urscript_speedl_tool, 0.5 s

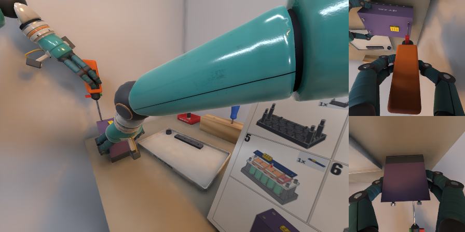R -179 214 332, -47 71 52, -75 0 -67, 74, tips 0 -49 145, 12 42 146, -12 42 146. L -289 27 430, 44 82 38, -68 2 73, 36, tips 0 27 145, 12 -26 146, -12 -25 146. Base. Head 33 20. Camera 268, 0 34 94, 100 0 0

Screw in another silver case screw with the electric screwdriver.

speedl(in_tool([0.000, 0.000, 0.000, 0.00, 0.00, 0.00]), a=5) # right
rq_move(135) # right
set_thumb([0.000, 0.000, 0.000]) # right
set_index([0.000, 0.000, 0.000]) # right
set_middle([0.000, 0.000, 0.000]) # right
speedl(in_tool([-0.020, -0.001, -0.029, -0.16, -0.02, -0.22]), a=5) # left
rq_move(214) # left
set_thumb([0.000, 0.000, 0.000]) # left
set_index([0.000, 0.000, 0.000]) # left
set_middle([0.000, 0.000, 0.000]) # left
set_base([0.000, 0.000, 0.000])
set_head([0.00, 0.00])
